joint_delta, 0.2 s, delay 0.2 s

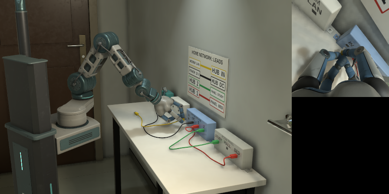R joints -32 108 29 119 -31 -3 53, 479 -329 49, 62 -38 -69, -52 -85 0, 10, tips 0 -10 156, 22 0 158, 0 19 162, 12 0 137. Torso joints 539. Base. Camera -939 -1351 666, 72 63 -28, 66 -75 0

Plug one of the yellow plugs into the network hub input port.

R474497496521536439507490t500508496i500500500m500487494r500500500 B500500500
